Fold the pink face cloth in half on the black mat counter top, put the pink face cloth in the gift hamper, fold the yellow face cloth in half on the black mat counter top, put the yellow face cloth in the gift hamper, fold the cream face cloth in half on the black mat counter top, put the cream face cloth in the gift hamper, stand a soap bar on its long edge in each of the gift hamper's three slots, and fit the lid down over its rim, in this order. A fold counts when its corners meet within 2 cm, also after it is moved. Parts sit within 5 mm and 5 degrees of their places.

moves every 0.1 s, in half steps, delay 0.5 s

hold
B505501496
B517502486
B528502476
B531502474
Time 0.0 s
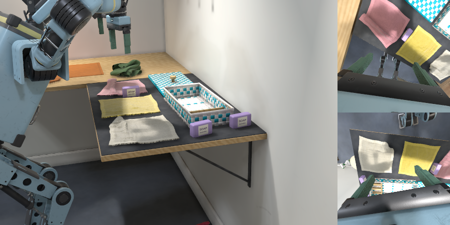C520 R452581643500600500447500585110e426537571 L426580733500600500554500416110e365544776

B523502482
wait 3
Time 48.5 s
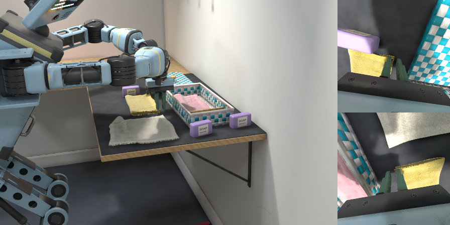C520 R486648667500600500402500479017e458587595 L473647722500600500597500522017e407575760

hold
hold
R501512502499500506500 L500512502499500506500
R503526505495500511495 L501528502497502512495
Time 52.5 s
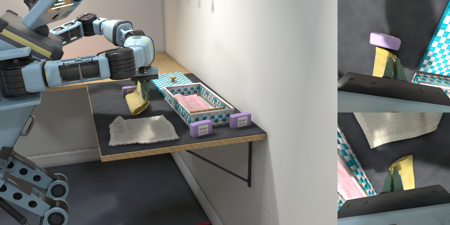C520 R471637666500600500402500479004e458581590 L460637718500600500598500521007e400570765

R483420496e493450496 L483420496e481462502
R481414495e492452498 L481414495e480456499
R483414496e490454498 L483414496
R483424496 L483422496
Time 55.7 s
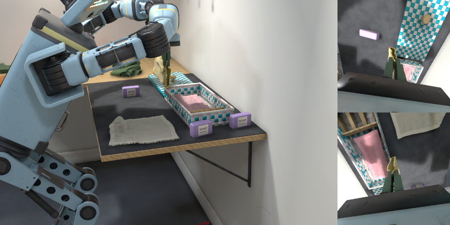C520 R495605675499600500402499478004e485564599 L483605727499600500598501522007e422556774

hold
hold
hold
hold
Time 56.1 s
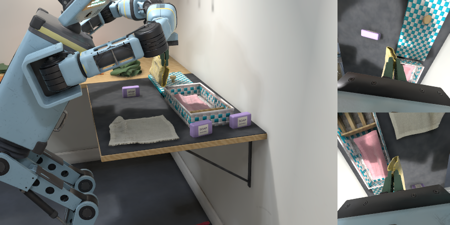C520 R494605674500600500402500478004e484564599 L482604726499600500598500522007e422556774

hold
R509500490 L509500490
R520500478 L518500478
R539502458500498500500 L535502457500498500500
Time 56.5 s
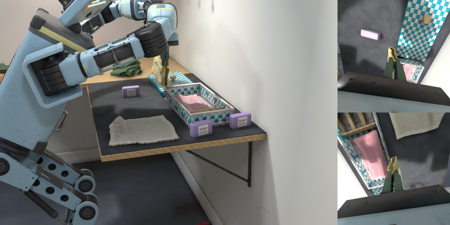C520 R494605674500600500402500478004e484564599 L482604726500600500598500522007e422556774

R553502441 L552502440
R565502427500498498500 L561502428500498498500
R568506424500496498500e502506441 L564504423500496498500e559494426
R563516427 L559516426e555500427
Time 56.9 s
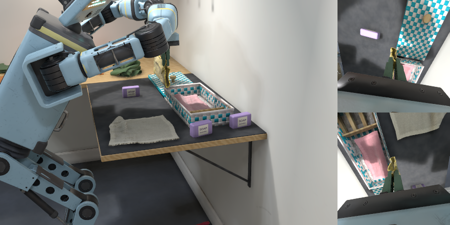C520 R496605672500600500402500478004e485564597 L484604724499600500598500522007e424556772

R552532437500498498500 L547534435500498500500
R526558461 L524560461
R503578486 L503578486500498498500
R504582501 L503582503
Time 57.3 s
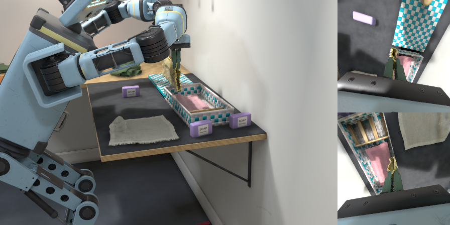C520 R509606657500600500403500476004e486567585 L496605709500600500597500524007e437555758

R515576506 L515576508
R535562508e506526518 L535564510
R550550514e505516530 L548552514
R552546515 L550546514
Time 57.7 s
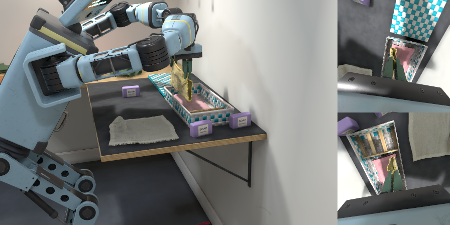C520 R515618648500600500403500475004e486574577 L502617699500600501597500525007e444560751

R544546513 L544546513
R539546509 L538546511
R535544508 L533546510
R529538509 L527540509
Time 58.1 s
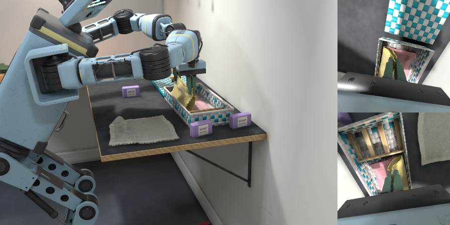C520 R522632650500600500403500475004e488580581 L509631701500600500597500525007e448568749

R521528505 L521530507
R516516504 L517514504
R516502504500500500512 L516502504500500500509
R516492504 L514490503
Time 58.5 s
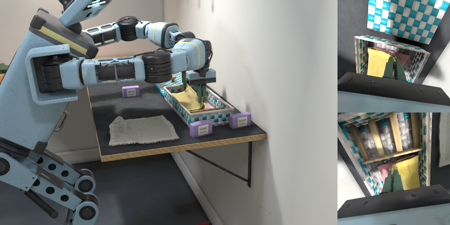C520 R531642652500600500403500475004e488586588 L517641704500600500597500525007e452576743

R514482503500500500520 L512482503500500500519
R504460501 L504460499
R494438499500500498508 L494440499500500500508e495462505
R481428495 L481428495e485450513
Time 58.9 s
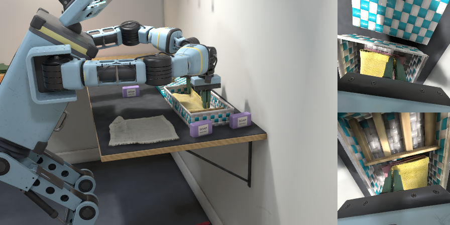C520 R535646653500600500403500475012e488588592 L522645705500600500597500525014e454579740

R471428493500498500514e499458479 L473428493500500500514
R475446494 L475444492
R483466496 L484464496
R493486496 L492486498
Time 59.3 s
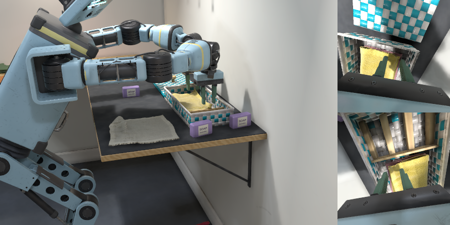C520 R536638653500600500403500475038e488584593 L523637705500600500597500525038e454575739

hold
hold
hold
R494502490 L495502488
